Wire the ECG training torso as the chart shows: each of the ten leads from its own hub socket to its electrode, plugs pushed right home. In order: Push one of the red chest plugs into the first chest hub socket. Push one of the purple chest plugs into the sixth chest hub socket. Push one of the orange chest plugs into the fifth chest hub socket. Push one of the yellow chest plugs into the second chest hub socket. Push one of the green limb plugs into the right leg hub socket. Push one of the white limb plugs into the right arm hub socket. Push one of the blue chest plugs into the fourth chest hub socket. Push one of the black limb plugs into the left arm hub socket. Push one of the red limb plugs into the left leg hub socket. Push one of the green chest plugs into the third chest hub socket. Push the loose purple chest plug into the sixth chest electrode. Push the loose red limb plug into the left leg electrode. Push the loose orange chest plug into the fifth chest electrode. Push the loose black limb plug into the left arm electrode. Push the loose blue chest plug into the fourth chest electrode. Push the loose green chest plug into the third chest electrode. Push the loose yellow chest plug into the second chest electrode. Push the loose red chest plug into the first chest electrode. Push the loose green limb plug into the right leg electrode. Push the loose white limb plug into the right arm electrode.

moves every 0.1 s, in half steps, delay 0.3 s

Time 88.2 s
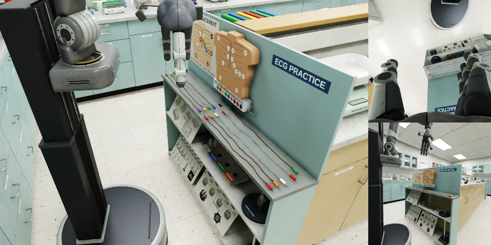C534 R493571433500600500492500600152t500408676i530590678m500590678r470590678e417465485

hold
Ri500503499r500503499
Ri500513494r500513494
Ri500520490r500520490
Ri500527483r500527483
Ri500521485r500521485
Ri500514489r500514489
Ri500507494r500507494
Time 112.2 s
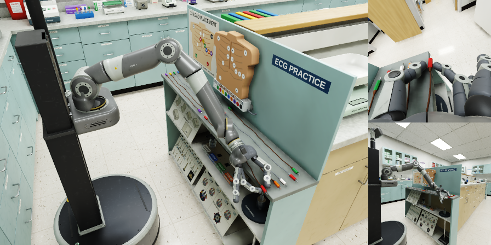C534 R569698438546546424413542473016t500480675i530620662m500519678r470618663e480593525

R500500500
Ri500505496r500503497
hold
Rr500502498
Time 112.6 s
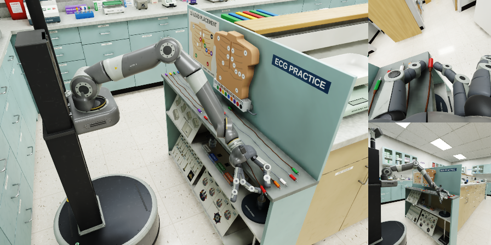C534 R569698438546546424413542473017t500479676i530621660m500519678r470623659e480593526

Rt500505500i500501499m500496500
Rr500503497
hold
Rt500505500m500496500
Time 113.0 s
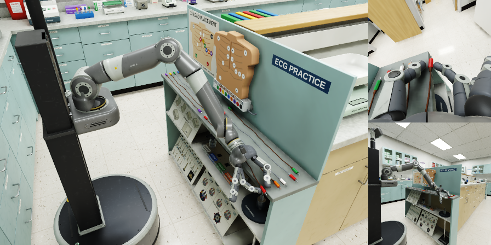C534 R569698438546546424413542473016t500480676i530625657m500519678r470622660e480593525

Rt500501500m500499500
Rt500510496i500497503m500484493r500502498
Rt500520490i500493506m500468483r500498501
Rt500527485i500493506m500460475r500495504
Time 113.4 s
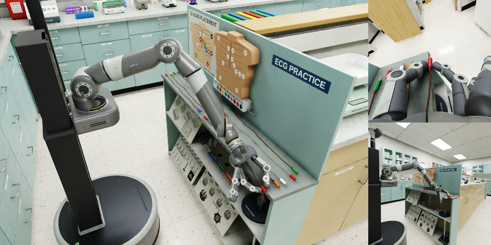C534 R569698438546546424413542473010t500484676i530625657m500517678r470621660e480593525

Ri500492506m500461477r500494505
Ri500492506r500495503
Rt500525487i500492506m500460477r500496502
Ri500492505r500497502
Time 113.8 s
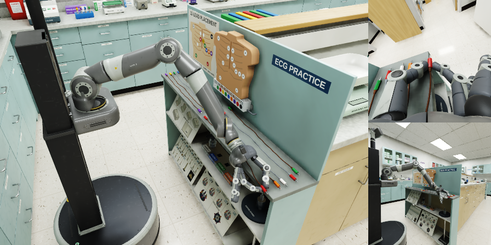C534 R569698438546546424413542473005t500486674i530617663m500514677r470613667e480593525

Ri500492505r500492505
Ri500493504r500492505
Ri500492504r500495503
Rr500497501
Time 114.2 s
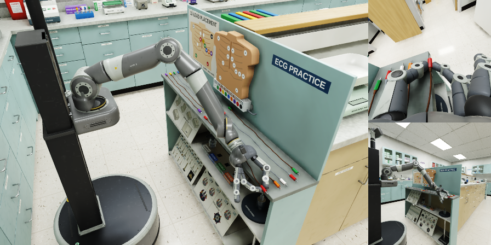C534 R569698438546546424413542473005t500486674i530607670m500514677r470608670e480593525

Ri500494503r500498501
Ri500494503m500460476r500497501
Rr500496502
R499490503498500501500
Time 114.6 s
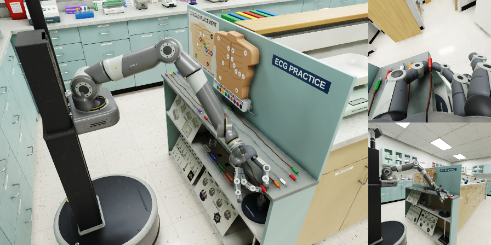C534 R569698438546546424413542473005t500486674i530599674m500514677r470601674e480593525

R497470508496498502500
R496442518494496501500r500498501
R492418524492496502500
R494404528491494505500
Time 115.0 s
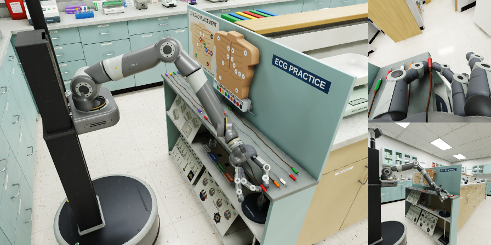C534 R569695439546545424413541471005t500486674i530595676m500514677r470597676e479591527

R493398531491494505500
R493394531490494503500
R493394531490494503500
R493396531490494503500
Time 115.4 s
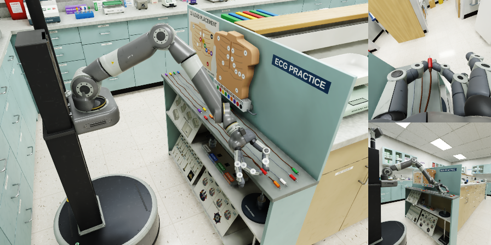C534 R567672446549541423414536464005t500486674i530595677m500514677r470596676e472576532

R493396531488496504500
R493394531488496504500
R493394531491494505500
R493394529491494505500
